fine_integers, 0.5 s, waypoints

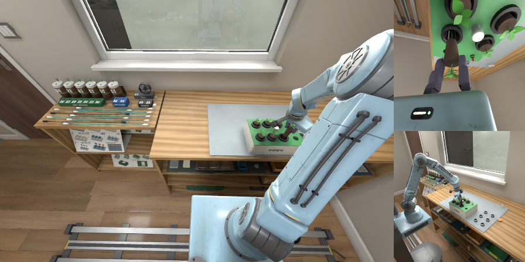R 473 -243 186, 14 -23 -96, 86 52 0, 28. Base. Camera 16 187 698, 63 2 -78, 3 -100 0
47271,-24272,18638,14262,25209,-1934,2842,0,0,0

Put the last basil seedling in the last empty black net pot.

47352,-24334,15518,14265,25207,-1935,2364,4,-11,0
